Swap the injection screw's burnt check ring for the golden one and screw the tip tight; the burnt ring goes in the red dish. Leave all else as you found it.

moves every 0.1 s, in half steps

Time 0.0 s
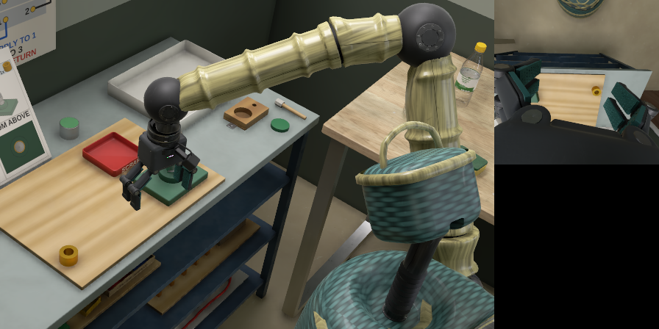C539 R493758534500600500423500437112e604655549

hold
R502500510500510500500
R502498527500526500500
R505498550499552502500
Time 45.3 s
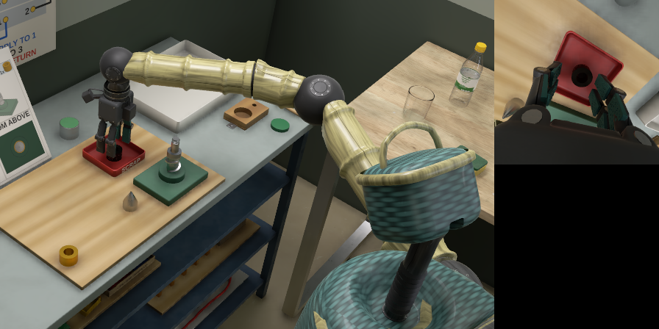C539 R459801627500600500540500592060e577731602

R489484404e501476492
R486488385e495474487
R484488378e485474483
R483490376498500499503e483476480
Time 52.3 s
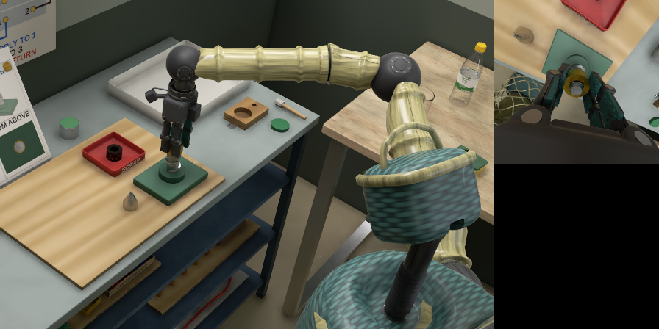C539 R498785613500600500540500592036e619716611

R500498500
hold
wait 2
R499500497500500500522
hold
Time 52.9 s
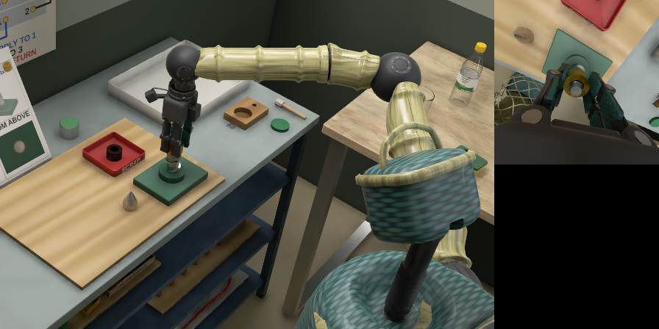C539 R498785613500600500540500592036e619716611

hold
hold
R500492500
R500476500
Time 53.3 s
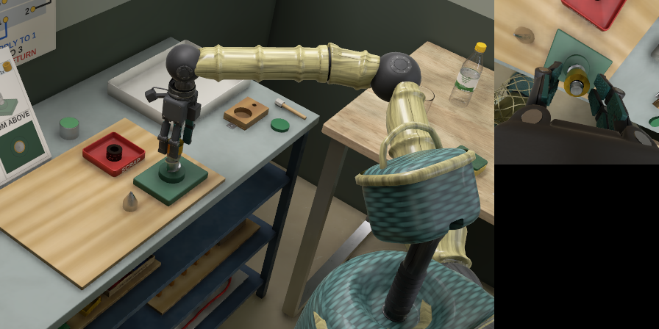C539 R498784613500600500540500592058e619716611

R496460494
R486450481500498500500
R471456462500494500503e473482486
R453480437500492500500e454490485
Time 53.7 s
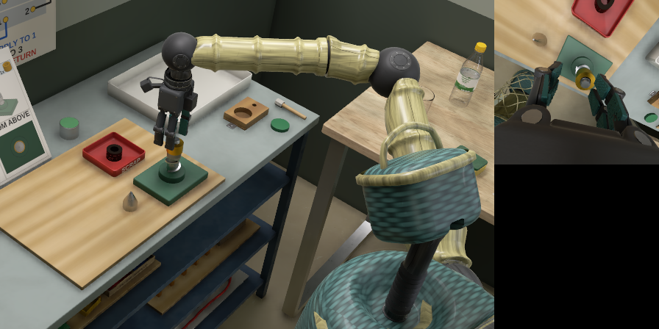C539 R495775609500600500538500592059e616711609

R440510420500492500504e436496482
R434534415500492500500e427504482
R438554420500492500500e430514486
R449570431500492500500e437524491
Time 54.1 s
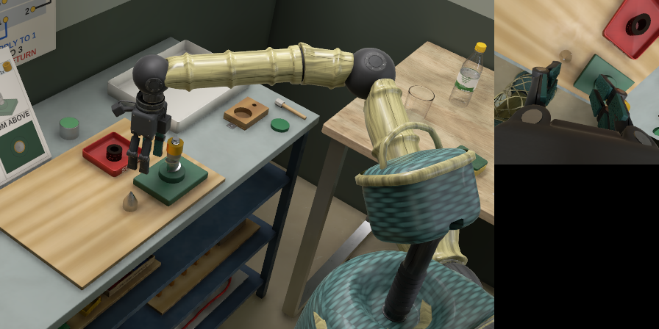C539 R481784590500600500532500595063e602712605

R461574449500492500500
R476562470
R489546485499498502500
R498526495
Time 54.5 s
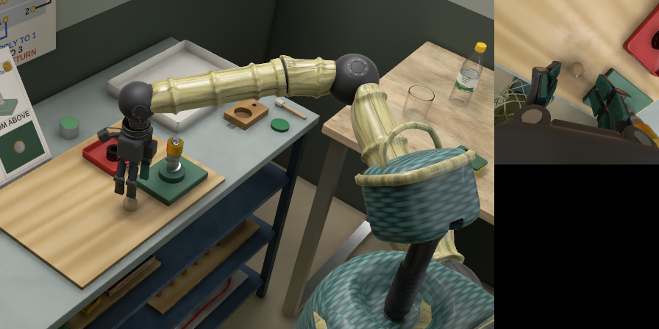C539 R476796584500600500529500596063e593717604

R500514500
R500506500
hold
hold
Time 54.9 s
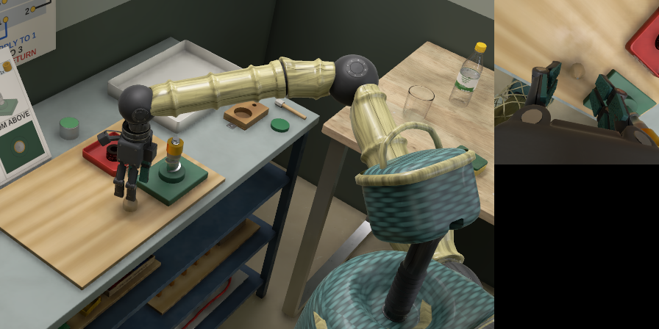C539 R476797584500600500529500596063e593717604

R499516502
R499536502500500500495e495522507
R497548501e492528508
R500550500500500500494e492526508
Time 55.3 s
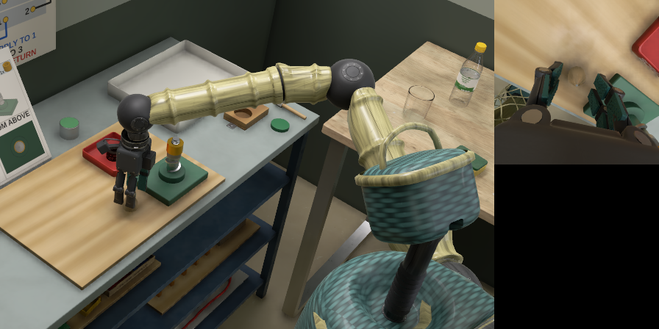C539 R476805584500600500529500596056e592721605

R500546500
R500538500
R500522500
hold
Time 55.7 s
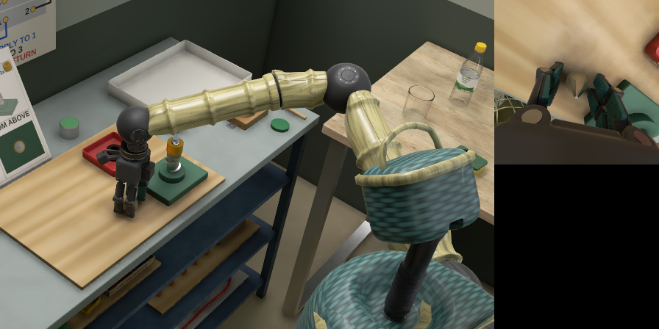C539 R476812584500600500529500596055e591724606

hold
R498498499500500500460
R498500499500500500460
R501500498500500500460
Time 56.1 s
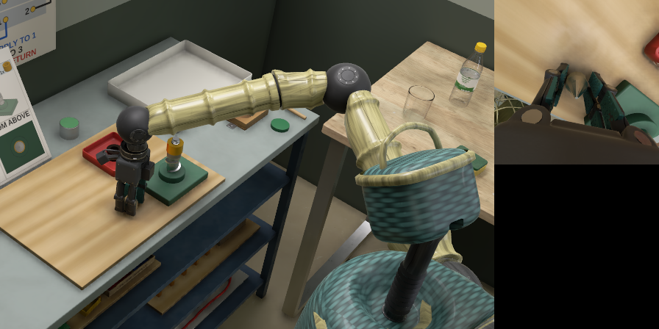C539 R476811584500600500529500596039e591724606

R501500498500500500461
hold
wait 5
R500478500
R501454503
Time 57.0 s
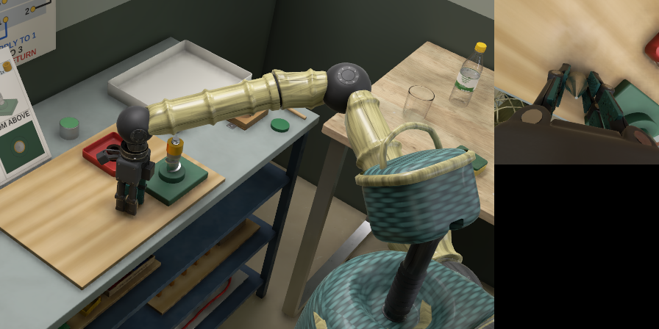C539 R476810584500600500529500596033e591724606

R510424513e522472499
R522406525e536468502
R534400543e550464504
R545402554e557464504
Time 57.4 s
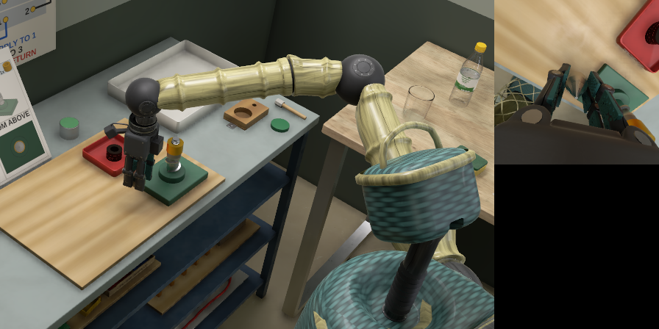C539 R480792590500600500529500596033e599717606

R551406563e562470507
R555414569e564476508
R557430570
R554446568
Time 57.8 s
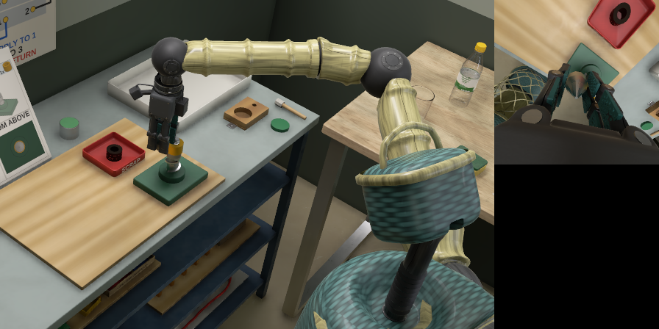C539 R490776602499600500529500596033e613711608

R543474553
R528500536
R514512519
R504510506
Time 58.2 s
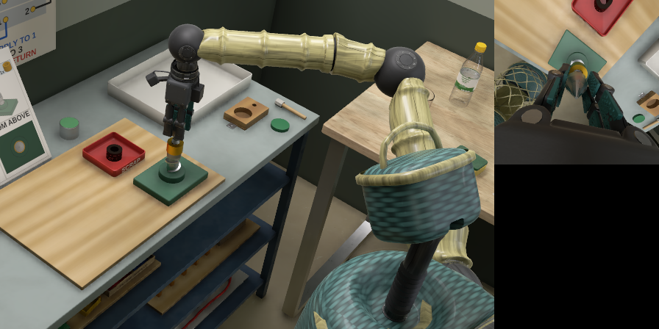C539 R499772613500600500529500596033e619711609

R501504498
R501502498
hold
hold
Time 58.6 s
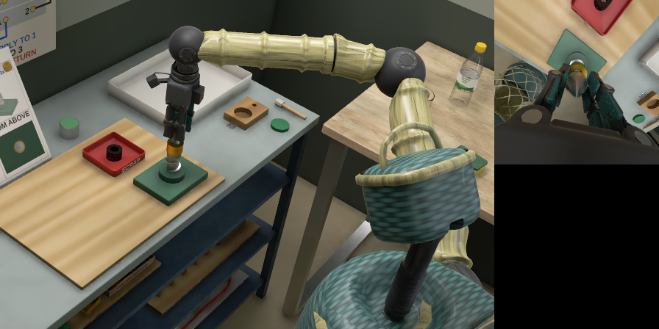C539 R499773613500600500529500596033e620711609

hold
hold
hold
R496506498e498510504
R496516500
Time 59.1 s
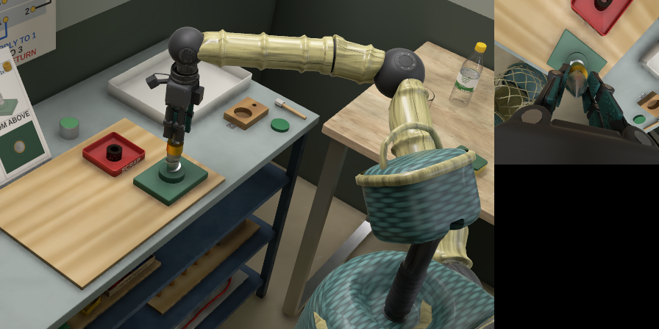C539 R499774613500600500529500596033e619712610

R496520500
R498516499500504500500
R501510498500530500500
R499504497500562500500e499486493
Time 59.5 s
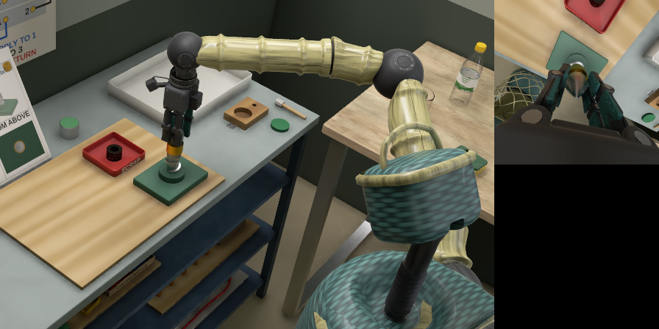C539 R498777613500600500543500590033e619713610

R499504497500586500500
R499504497500600500500e497474486
R499504497500606500500
R499504497500606500500e494468482
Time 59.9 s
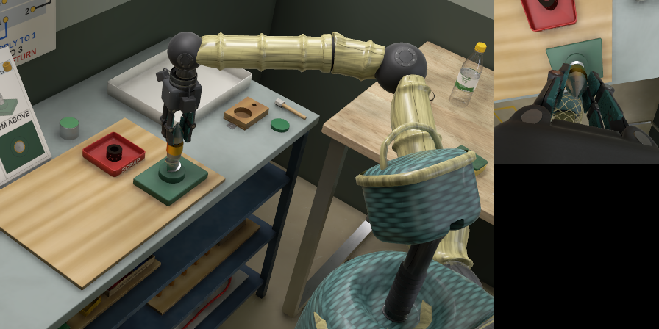C539 R498777613500600500593500537033e618707607

R499504497500608500500
R499504497500608500500e493468480
R497504497500608500500
R497502497500606500500e489464476
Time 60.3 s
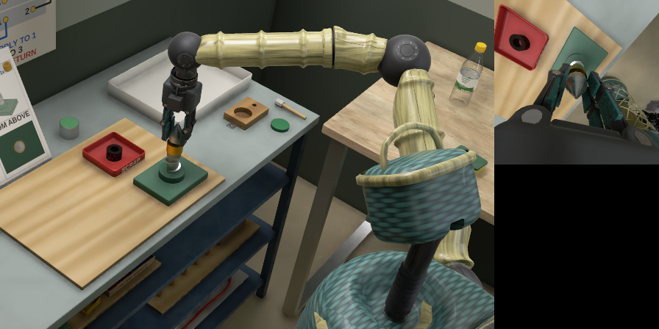C539 R499777613500600500591500459033e617700602

R497502497500608500500
R496502498500612500500e486462470
R496502498500614500500
R496502498500612500500
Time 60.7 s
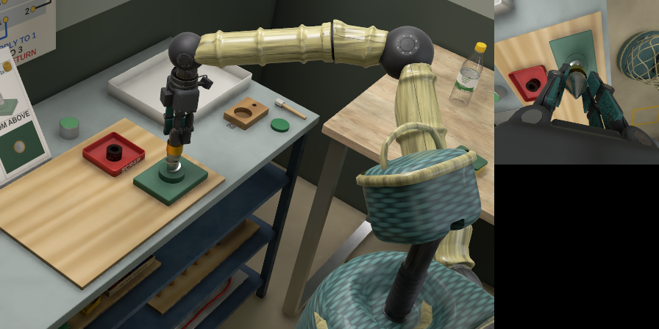C539 R499777613500600500532500405033e615691596

R496502498500612500500e479458463
R496502498500614500500
R496502500500614500500e473458456
R496502500500614500500
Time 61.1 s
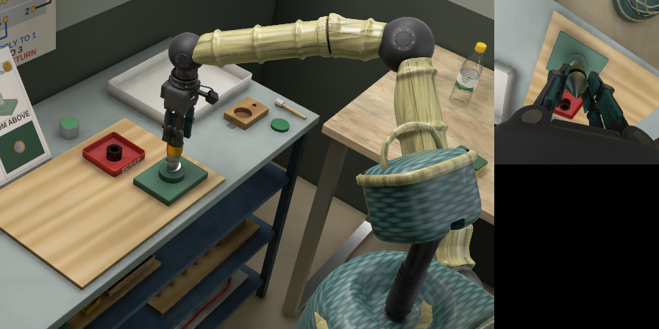C539 R499778613500600500460500409033e610682587

R496502500500612500500
R496502500500612500500e466464447
R496502500500612500500
R496502500500612500500
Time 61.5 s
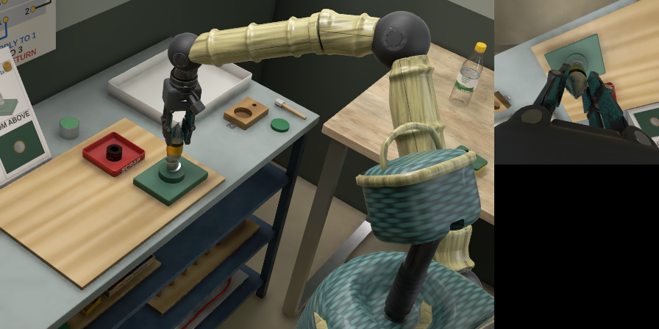C539 R499778613500600500402500478033e603673575

R496502500500614500500e457468438
R497500501500614500500
R497500501500614500500
R497500501502612501500e449478431
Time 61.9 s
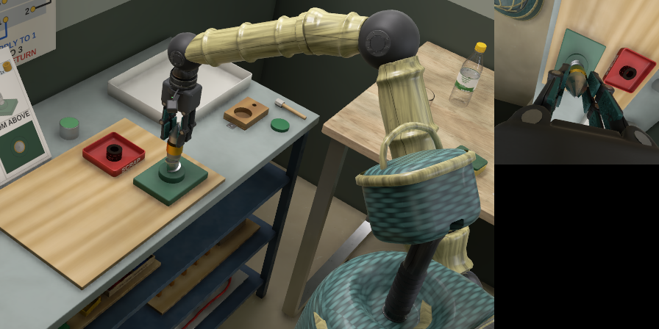C539 R499778613500600499419501559033e593667561

R497500501502612501500
R497500501502612501500
R498498499503612499500e442490427
R498496499501612498500
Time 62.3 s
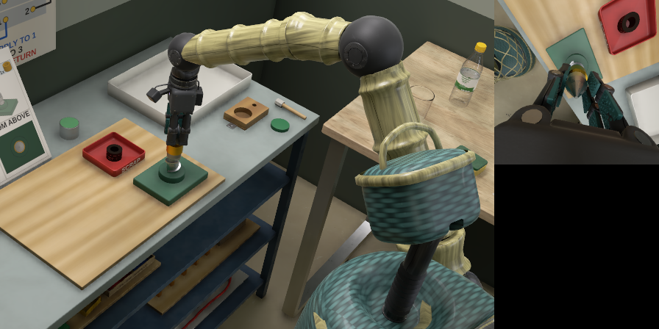C539 R499778613500600499490501600033e582664547

R498492499500602500500
R498490499501588498500
R499488497501558498500
R499488497500524500500
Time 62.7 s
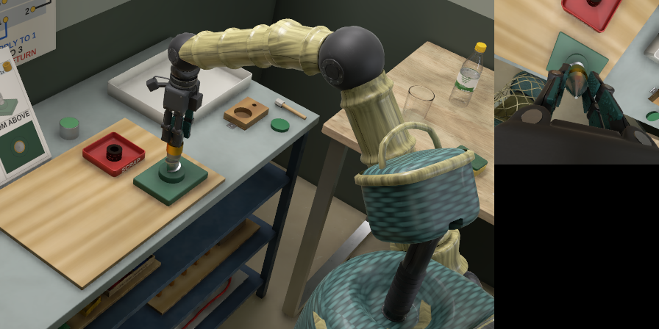C539 R499778613500600500544500590033e572665536

hold
hold
R501496498500500500500
hold
hold
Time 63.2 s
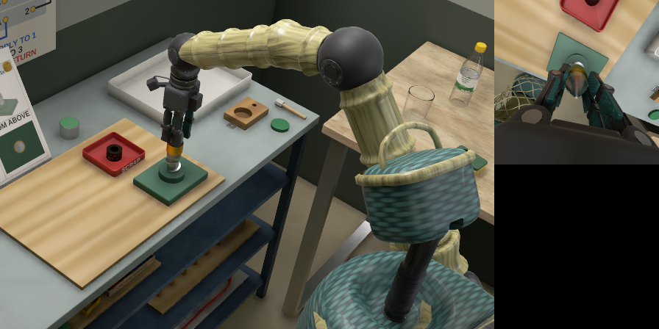C539 R499778613500600500545500590033e571665535

hold
R501498498500500500500
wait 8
R501498498500500500513
hold
hold
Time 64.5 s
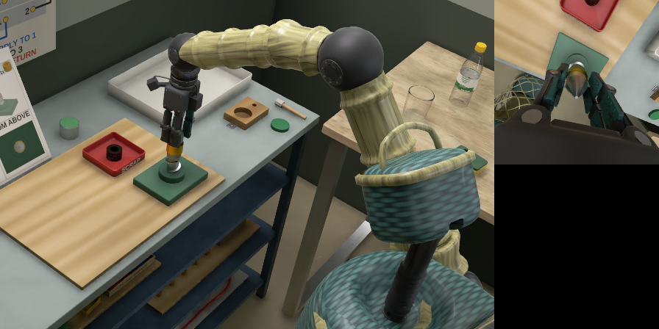C539 R499778613500600500545501589046e572665535

R500500500
R500498500501482498500
R498494499501452498500
R498492499500424500500
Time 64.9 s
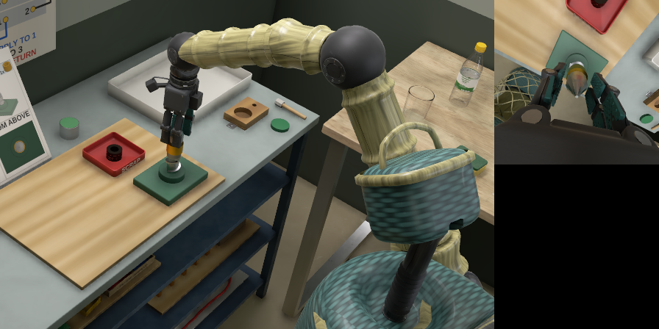C539 R498778613500600500529500596046e573664537

R500500500500402500500e555494560
R502504501500392500500
R502504501500388500500
R500502500500388500500e556510572
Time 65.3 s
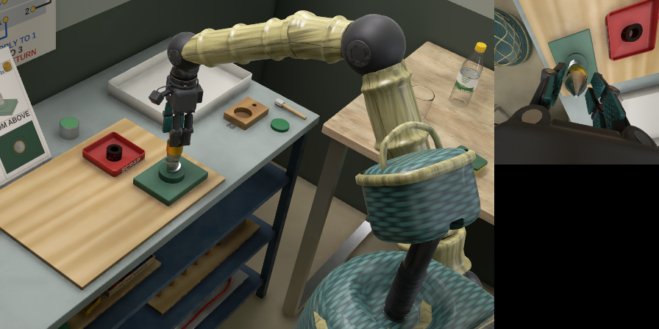C539 R499778613500600500454500589046e585664550

R500500500500388500500
R500502500500388500500e554520573
R500502500500390500500
R500500500500390500500
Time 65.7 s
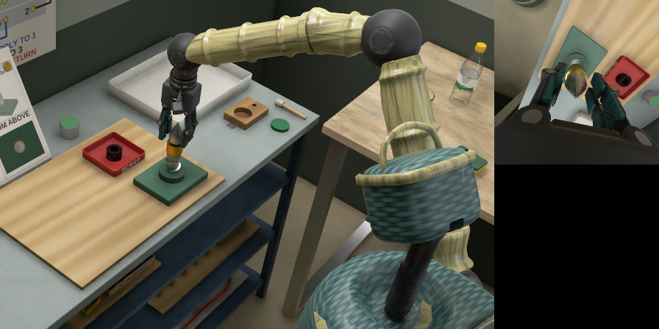C539 R499778613500600500403500525046e596668565

R500500500500388500500e545534567
R498500499500388500500
R500500500500388500500
R501500498500388500500e536542559
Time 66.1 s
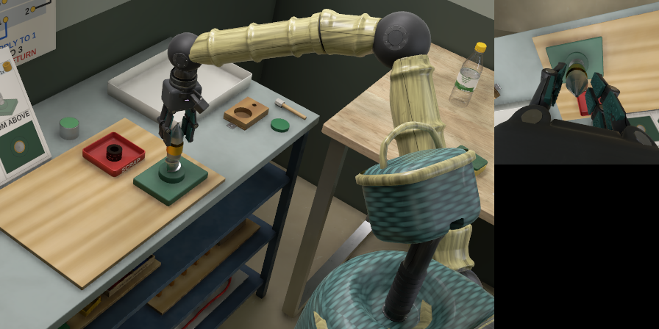C539 R498778613500600500417500444046e605675578

R501500498500388500500
R500500500500390500500e528544553
R498500499500390500500
R499500497501388498500e520546545
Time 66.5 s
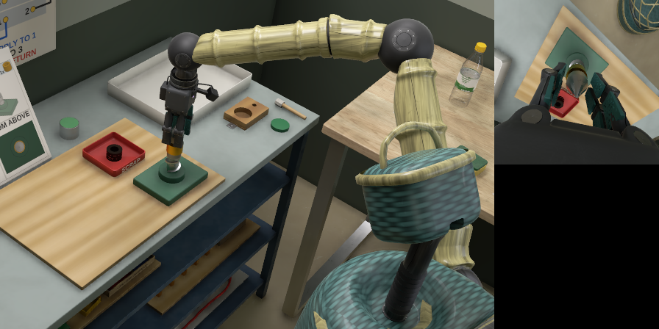C539 R498778613500600500486500401046e612684590

R500500500501388498500
R500500500498388499500
R499500497498388499500e515544537
R499500497500390500500
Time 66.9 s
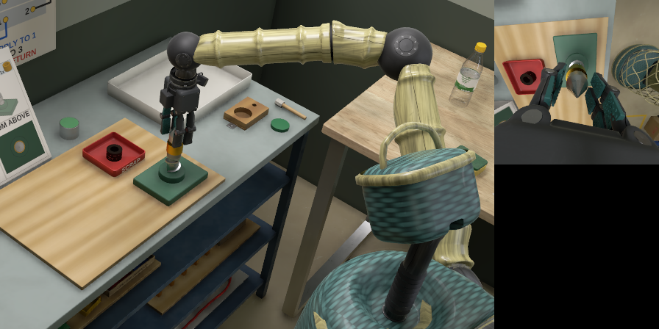C539 R498777613500600500565500424046e615694598

R500502500500392500500
R500500500500392500500e510540528
R498500499500394500500
R500500500500394500500e510538524
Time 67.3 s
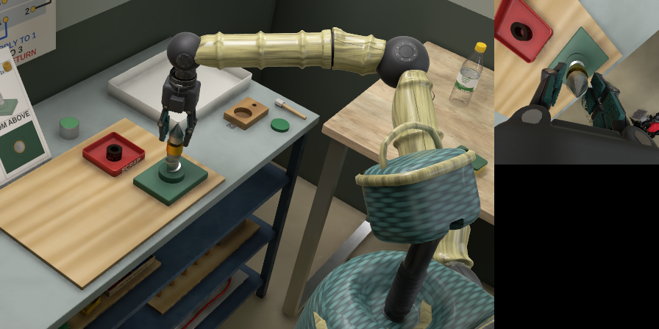C539 R498777613500600500600500494046e617702604

R499500497500394500500
R499500497500394500500e505534519
R500500500500392500500
R500500500498396499500e503534519
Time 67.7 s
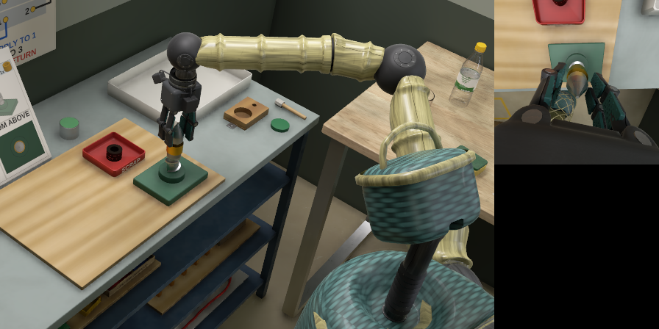C539 R498777613500600500574500568046e619709608

R498500499500408500500
R498500499500426500460
R501498498500458500460
R501500498500488500460
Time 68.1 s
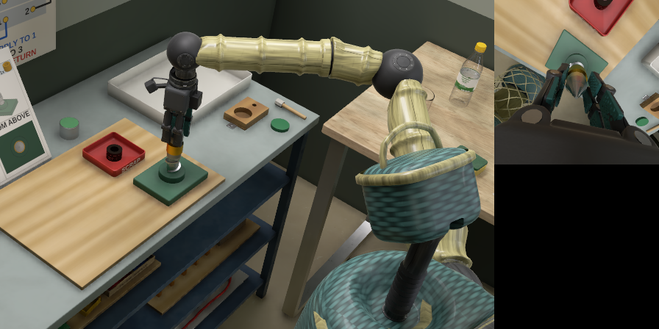C539 R498777613500600500529500596034e619713610

R501500498500500500490
R501500498500508500490e499506502
R501502498500534500490e499498497
R501502498500564500500
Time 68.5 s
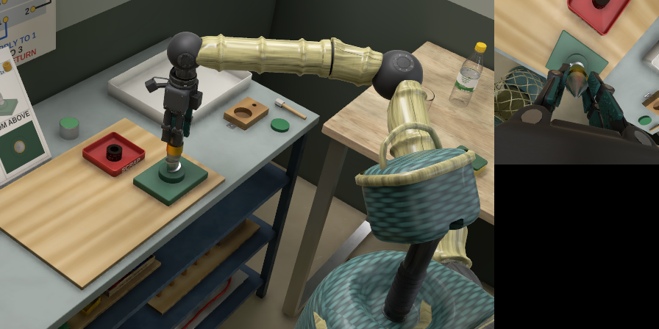C539 R498777613500600500538500592034e619713610

R501502498501588498500e497474488
R501502498501604498500
R501502498501608498500e494466482
R501502498501608498500
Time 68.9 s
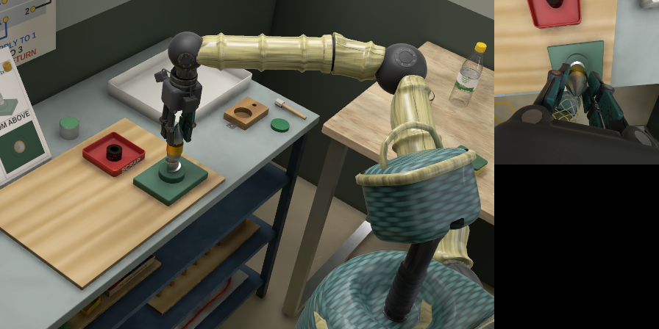C539 R498777613499600500589501545033e619707607

R499502497501608498500e492466479
R499502497501608498500
R499502497501608498500e487464475
R499502497499608497500
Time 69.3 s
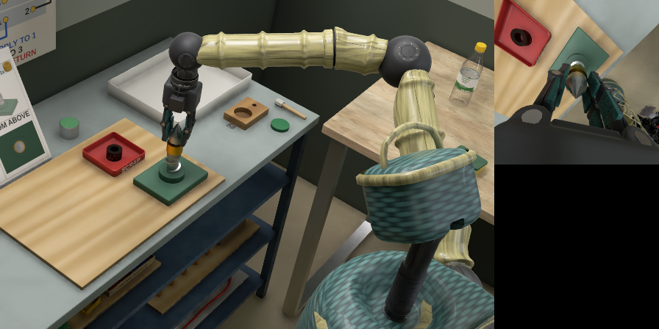C539 R499777613499600500594501467033e618700602

R499502497499610497500e482462471
R497502497499612497500
R496502498499612497500e477460466
R496502498499612497500
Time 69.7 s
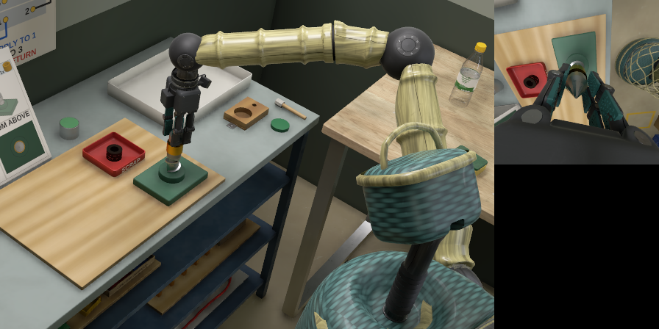C539 R499778613499600501540501408033e615691596

R496502498498614499500
R496502498498614499500e478462460
R496502500498614499500
R496502500497614501500
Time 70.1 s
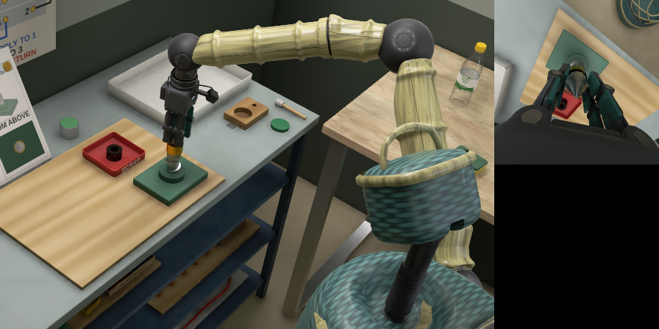C539 R499778613501600501458501409033e610682586

R496502500499612502500e472460453
R497502501499612502500
R497502501499614502500
R497502501499614502500e462466441
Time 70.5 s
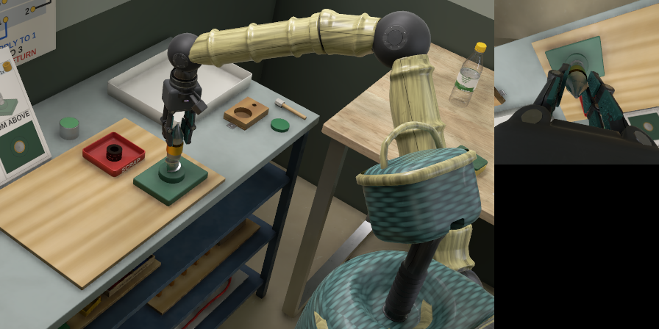C539 R499778613501600500404501471033e602673575

R497502503499612502500
R497502503502612501500e457472438
R497502501502612501500
R499502502502614501500
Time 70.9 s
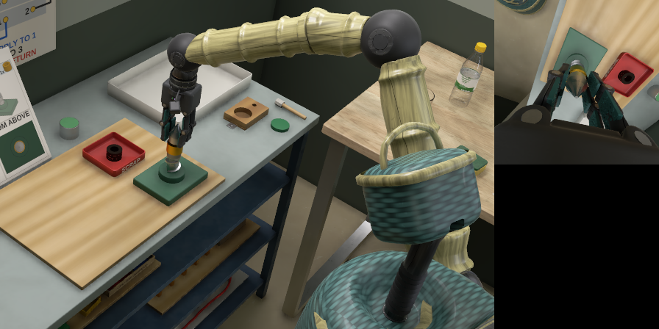C539 R499778613500600499414501552033e593667562

R499502502502614501500e446482427
R499502502503612499500
R499502502503612499500
R499502502503612499500e441496429
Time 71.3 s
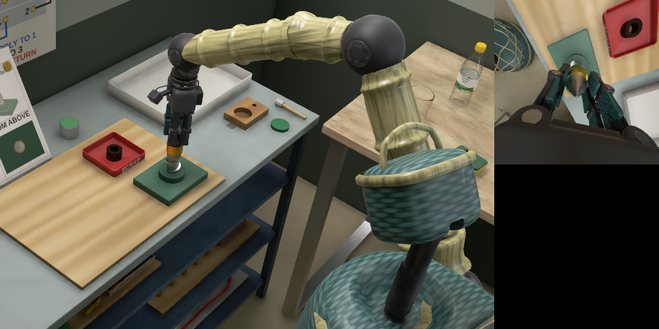C539 R499779613500600499482501598033e582664547

R500502500503602499500
R500502500503586499500
R500502500503554499500
R500502500503522499500
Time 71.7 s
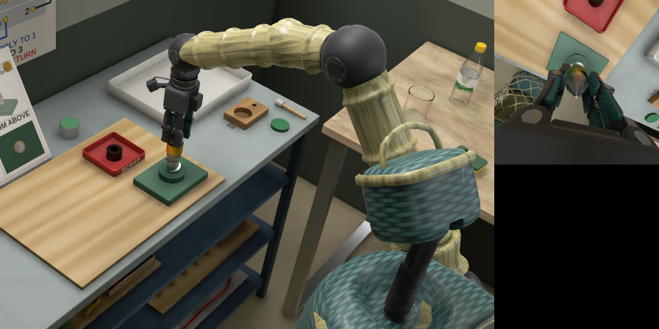C539 R499779613499600499543501590033e573665537

hold
hold
R500502500501498498513
hold
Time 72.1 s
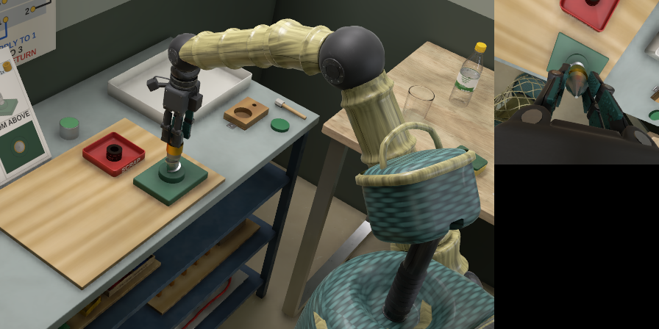C539 R499779613500600499544501590034e572665536

hold
hold
R501498498502490501500
R500500500502464501500
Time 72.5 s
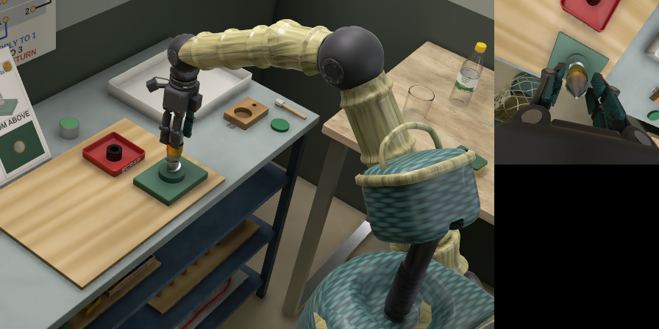C539 R499779613500600500542500591046e572665536

R500500500500434500500e537496542
R500500500501408498500
R502498501500394500500e558500568
R500498500500388500500
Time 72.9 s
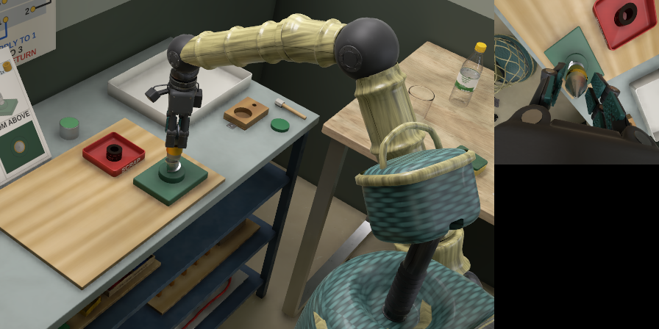C539 R499779613500600500490500600046e582664547

R500498500500388500500e558510573
R500500500500388500500
R500500500500388500500
R500500500500388500500e550524571
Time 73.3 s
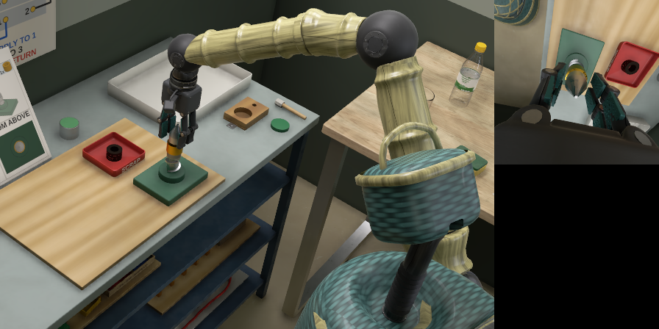C539 R499779613500600500413500550046e593667561

R500498500500388500500
R500500500500390500500e545532567
R501500498500390500500
R499500497500388500500e537540561
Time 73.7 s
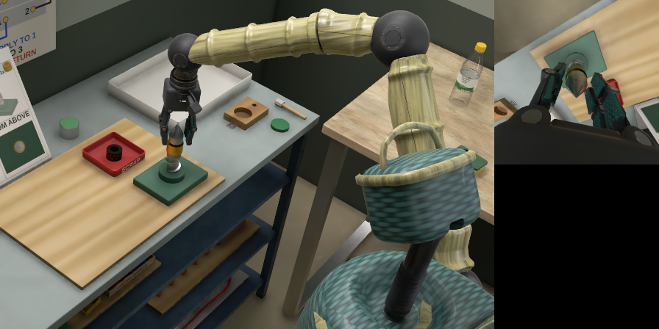C539 R499778613500600500405500469046e603673576

R498500499500388500500
R500502500501388498500e529544554
R500502500500388500500
R500500500500388500500
